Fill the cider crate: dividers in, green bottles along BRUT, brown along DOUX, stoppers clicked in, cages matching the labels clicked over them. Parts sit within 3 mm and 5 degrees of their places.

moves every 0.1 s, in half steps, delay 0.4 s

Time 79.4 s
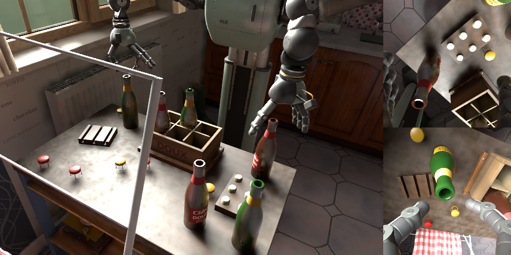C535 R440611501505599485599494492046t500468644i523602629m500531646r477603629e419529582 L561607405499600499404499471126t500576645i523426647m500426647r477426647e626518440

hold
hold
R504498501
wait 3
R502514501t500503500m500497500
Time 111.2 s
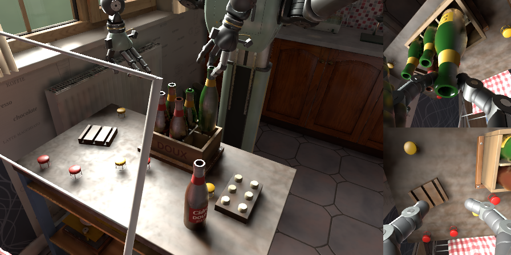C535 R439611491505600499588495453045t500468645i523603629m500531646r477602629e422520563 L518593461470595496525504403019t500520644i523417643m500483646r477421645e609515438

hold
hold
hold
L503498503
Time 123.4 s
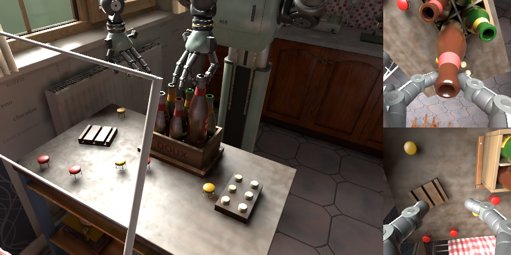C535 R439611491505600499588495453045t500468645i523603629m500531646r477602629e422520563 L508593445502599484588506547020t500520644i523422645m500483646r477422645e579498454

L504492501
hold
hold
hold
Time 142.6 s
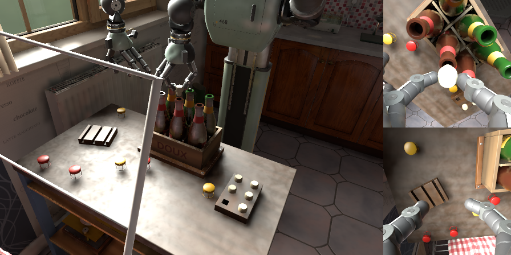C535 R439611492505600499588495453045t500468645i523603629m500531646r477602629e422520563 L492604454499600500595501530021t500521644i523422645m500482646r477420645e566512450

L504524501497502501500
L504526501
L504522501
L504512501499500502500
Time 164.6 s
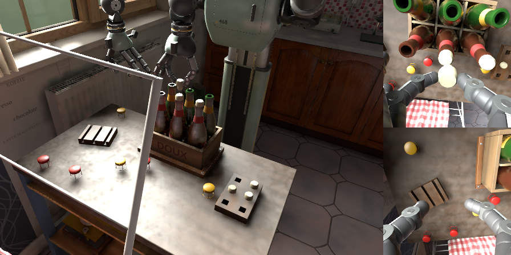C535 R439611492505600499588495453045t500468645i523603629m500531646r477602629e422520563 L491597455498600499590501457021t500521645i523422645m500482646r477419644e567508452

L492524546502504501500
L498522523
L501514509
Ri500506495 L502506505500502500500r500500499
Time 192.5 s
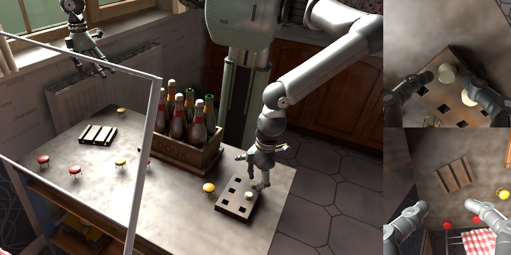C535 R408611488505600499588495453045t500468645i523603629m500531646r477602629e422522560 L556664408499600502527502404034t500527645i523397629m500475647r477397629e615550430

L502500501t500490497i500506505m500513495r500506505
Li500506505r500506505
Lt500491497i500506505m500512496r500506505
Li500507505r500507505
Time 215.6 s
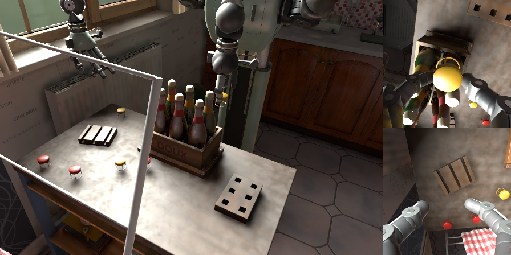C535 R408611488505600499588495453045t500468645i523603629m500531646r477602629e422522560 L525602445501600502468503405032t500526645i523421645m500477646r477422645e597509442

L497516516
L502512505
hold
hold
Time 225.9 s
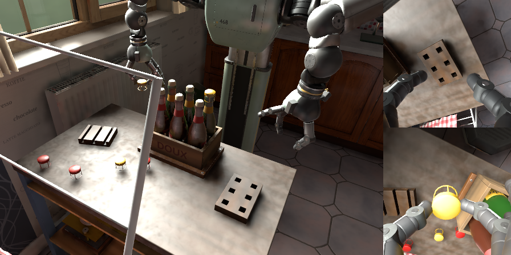C535 R457621500503600501600497502032t500474645i523578645m500523646r477583643e420527560 L570613402495599508546510412051t500535645i523399631m500467647r477397629e632522439

R574454454501482498500e548464436
R565472459501484498500
R549492469500486500500
R529508483500490500500
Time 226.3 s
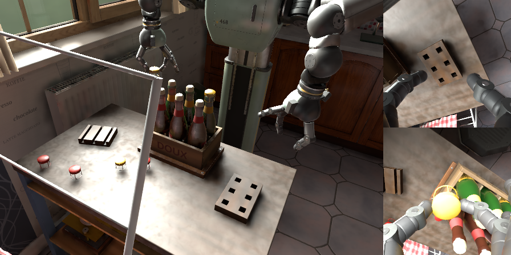C535 R471604491503600502599497515032t500474645i523578645m500523646r477580644e429511550 L570613402495600508546510412051t500535645i523399631m500467647r477397629e632522439

R513516494498494499500
R504512501
hold
hold
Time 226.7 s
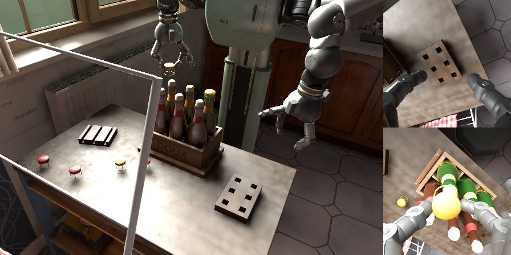C535 R483598482503600503597496526032t500474645i523578645m500523646r477578645e438505538 L570614401494599508546510412051t500535645i523399631m500467647r477397629e632522439

hold
hold
hold
R497500503
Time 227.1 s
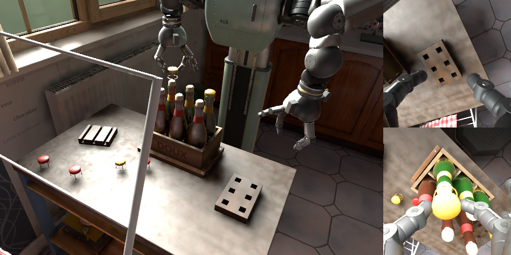C535 R486601481503600502595497530032t500474645i523578645m500523646r477578645e439506535 L570614401494599508546510412051t500535645i523399631m500467647r477397629e632522439

hold
hold
hold
R499512504501498498500
R497526503
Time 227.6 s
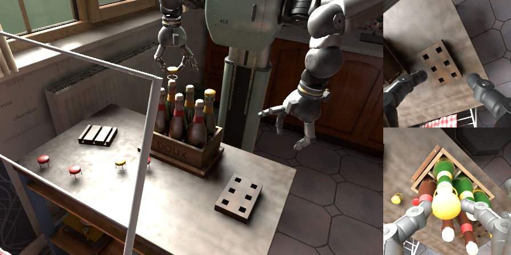C535 R486601481503600502595496530032t500474645i523578645m500523646r477578645e439507535 L570614401494599508546510412051t500535645i523399631m500467647r477397629e632522439

R497532503
R499532502
R501530503
R501522503498500499500
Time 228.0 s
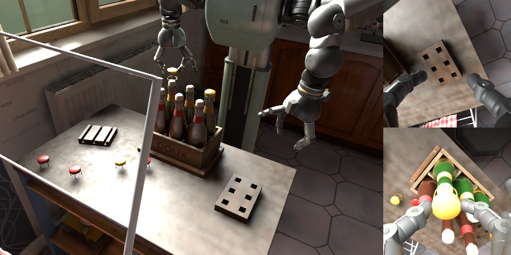C535 R486603481504600503595496530032t500474645i523578645m500523646r477578645e438507535 L570614401494599508546510412051t500535645i523399631m500467647r477397629e632522439

R501514504
hold
hold
hold
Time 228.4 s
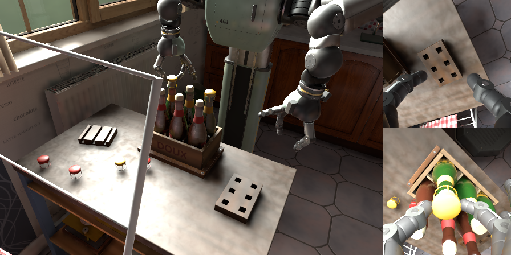C535 R486610481504600503595495531032t500474645i523578645m500523646r477578645e437511533 L570614401494599508546510412051t500535645i523399631m500467647r477397629e632522439

Rt500505499m500493498
R499500502t500499500m500499500
R499502502m500501500
Rt500499500
R501502503t500499500m500501500
Rt500499500
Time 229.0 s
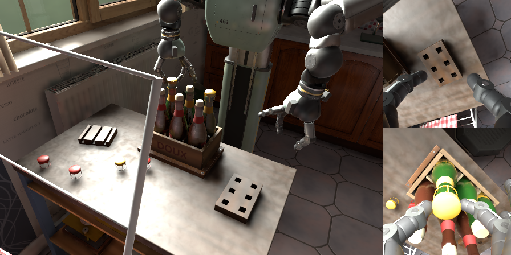C535 R486611481504600502595495531032t500473645i523578645m500523646r477578645e437512533 L570614401494599508546510412051t500535645i523399631m500467647r477397629e632522439

R499498504t500495500i500502499m500505500r500502499
R499492504t500492500i500513493m500508500r500512494
R501478504t500494500i500517490r500514492e506486506
R505466504501500498500i500517490r500514492e507480509
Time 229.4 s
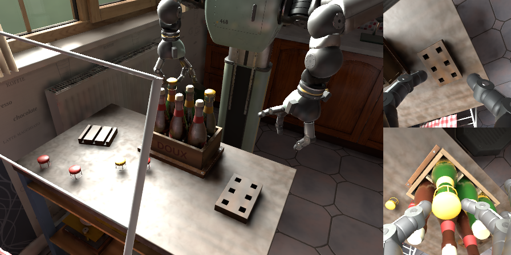C535 R486611481504600502595495531036t500472645i523578645m500525646r477578645e437513532 L570614401494599508546510412051t500535645i523399631m500467647r477397629e632522439

R516470508502500494500i500513491r500513491
R528484512503500491500i500509493m500501500r500510492
R531498513504500489500r500507494
R530504511504500489500i500503497r500504496
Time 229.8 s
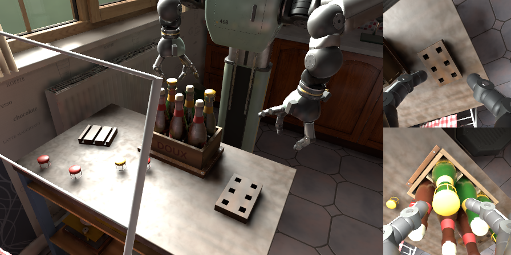C535 R486609481504600502595495531048t500466645i523590639m500532647r477589639e437511533 L570614401495599508546510412051t500535645i523399631m500467647r477397629e632522439

R519506507503500492500r500503498
R507506505i500503497
R501506503
R501510504i500504496
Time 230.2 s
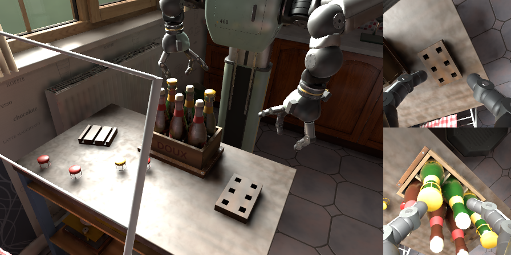C535 R492606483511599504595488530050t500465645i523600631m500533646r477600631e437511534 L570614401494599508546510412051t500535645i523399631m500467647r477397629e632522439

R499514504
R499516502i500503497
R501518503t500499501
R501520504
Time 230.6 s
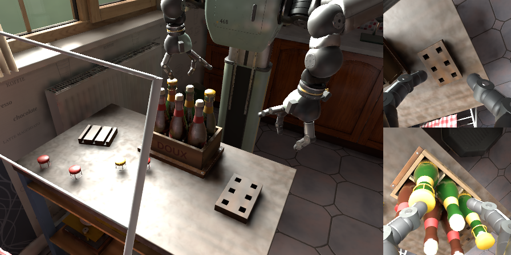C535 R494607483513599505594486530050t500465645i523600632m500533646r477603629e437512533 L570613402494599508546510412051t500535645i523399631m500467647r477397629e632522439

Rt500498502i500503498
hold
Rt500497502i500503497
hold
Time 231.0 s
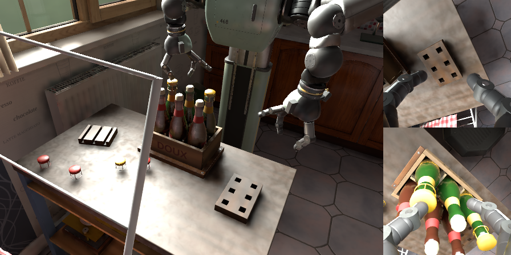C535 R493607483511599504595488530049t500466644i523600632m500533646r477603629e437512533 L570613402494599508546510412051t500535645i523399631m500467647r477397629e632522439

R501516504t500497503
R501504504t500496503
R497492501502496494500
R480486495501492496500
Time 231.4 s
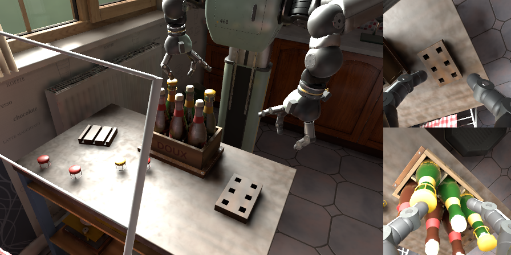C535 R493607483511599504595489530049t500466644i523602630m500533646r477603629e437512533 L570614402494599508546510412051t500535645i523399631m500467647r477397629e631522439

R461482490501490498500
R438488484500488500500t500501499e493492519
R418496480499486502500t500502498e492496516
R407502474497486503500e492502512
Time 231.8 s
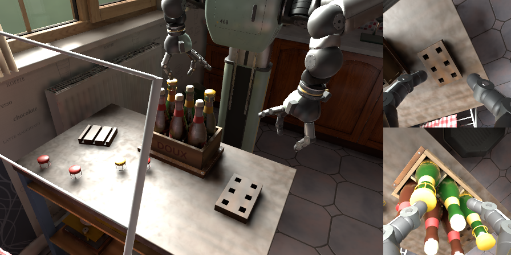C535 R493606483512599505594487532052t500464646i523603629m500533646r477603629e437512533 L570614401494599508546510412051t500535645i523399631m500467647r477397629e631522439

R402508470497484503500e494504504
R404516466499482504500e498508495
R407524463499482504500e505512480
R417538460499480504500e507518468
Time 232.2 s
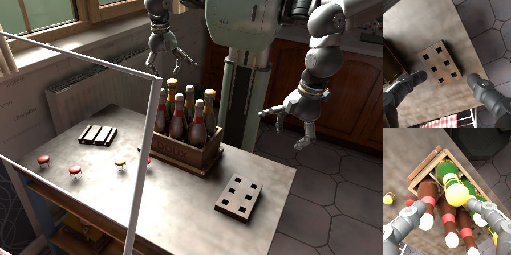C535 R478604478511599506590488541051t500464646i523603629m500533646r477603629e435511537 L570613402494599508546510412051t500535645i523399631m500467647r477397629e632522439

R427548455497480503500e511524457
R442560448496480505500e510544446
R457572442496480505500e511560438
R473578439497482503500e519562433
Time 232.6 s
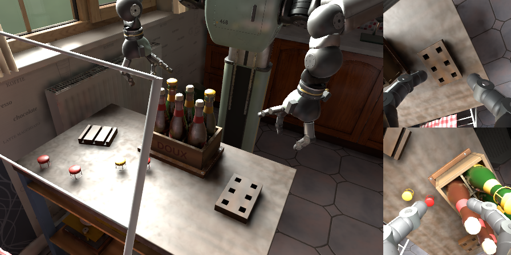C535 R457609470509599506584489552051t500465645i523603629m500533646r477603629e435512537 L570614401495599508546510412051t500535645i523399631m500467647r477397629e632522439

R481578438497484503500e524570432
R489578435497486503500e533576429
R496576433497486503500e542582430
R500578434497486503500
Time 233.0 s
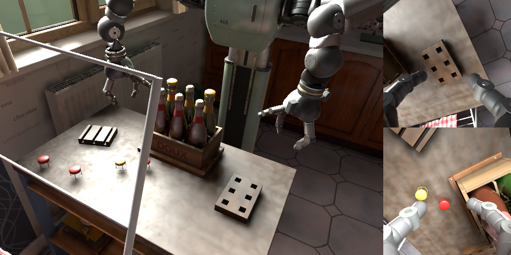C535 R445623458506600506576492565051t500465645i523603629m500533646r477603629e436521527 L570613401494600508546510412051t500535645i523399631m500467647r477397629e632522439

R502582439497488503500
R504582453497490501500e560590445
R505580468497490501500e554592460 Le493500495
R503564486497494501500e543574475
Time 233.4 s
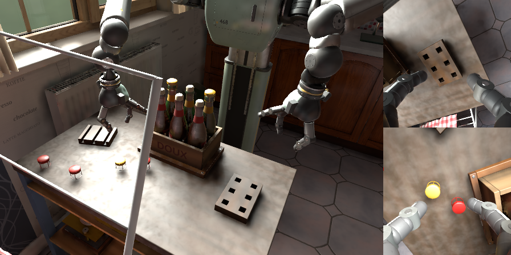C535 R442640444504600505568493573051t500465645i523603629m500533646r477603629e443536512 L570614401494599508546510412051t500535645i523399631m500467647r477397629e632522439

R502544494497496501500
R501526503497498501500
R501504503
R501498504
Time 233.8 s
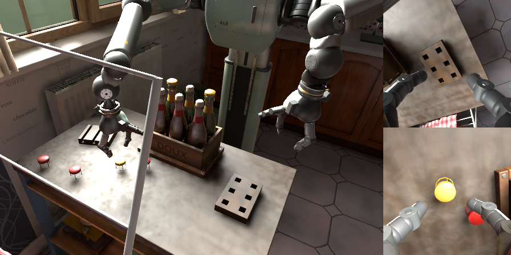C535 R442656435503600505563494578051t500465645i523603629m500533646r477603629e455554500 L570614401495599508546510412051t500535645i523399631m500467647r477397629e632523440

hold
R501500504t500501500m500498500
R502512507t500505500m500495500
R503524510t500508500
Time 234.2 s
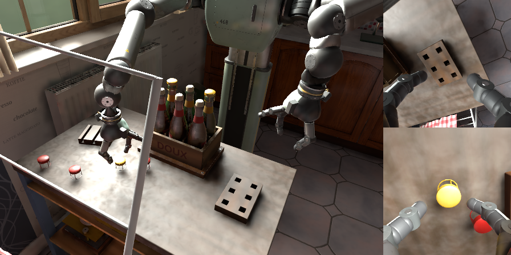C535 R443662433502600504561496579051t500465645i523603629m500533646r477603629e458559499 L570614401494599508546510412051t500535645i523399631m500467647r477397629e632522439

R504530508t500507500m500495500
R502526505m500495500
R501514504t500505500m500495500
Rt500502500m500497500
Rt500506499i500497503m500493498r500498502
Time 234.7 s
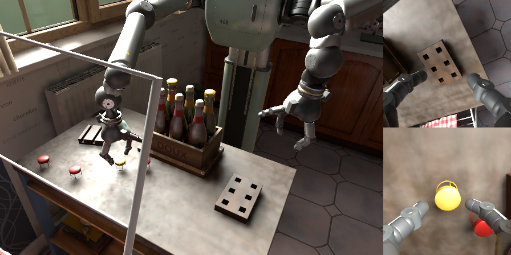C535 R443665434502600504561496579044t500468645i523603629m500530647r477603629e458561499 L570614401494599508546510412051t500535645i523399631m500467647r477397629e632522439

Rt500508498i500494505m500487496r500495505
Rt500509498i500494505m500487496r500492506
Rt500510497i500494505m500486496r500493506
R501498504i500494505r500494505
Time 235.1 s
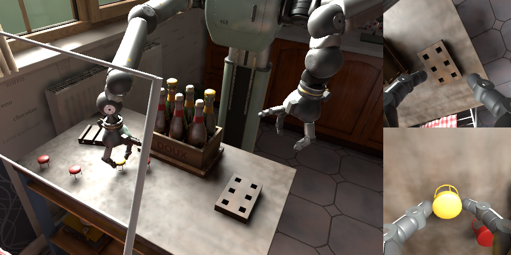C535 R443669434502600504561496579035t500473645i523603629m500526647r477603629e460564498 L570614401494599508546510412051t500535645i523399631m500467647r477397629e632522439

Ri500493505r500493505
R501496504i500493505r500494504
R500478506
R500454506i500494503r500496502
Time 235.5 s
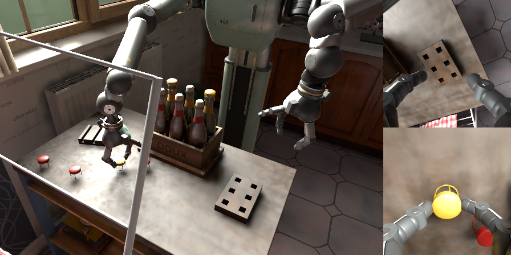C535 R443669434502600504561496579032t500474645i523597634m500524646r477596635e459564498 L570614401494599508546510412051t500535645i523399631m500467647r477397629e632522439

R500428506500502500500r500496502
R502408505i500496502r500495503
R507396505500504500500i500494503r500495503
R511390506
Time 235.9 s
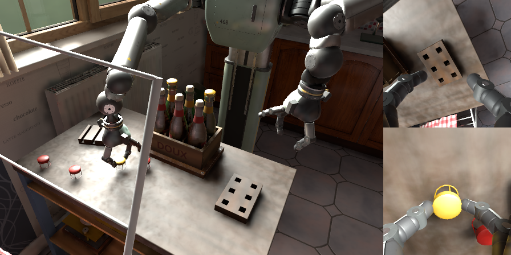C535 R443668434502600504561496579032t500474645i523590639m500524646r477589640e459563499 L570614401494599508546510412051t500535645i523399631m500467647r477397629e632522439

R516390510501504498500
R521392514501504498500i500496501r500499500
R529396521500504500500e498424516
R538398526500506500500e503414520
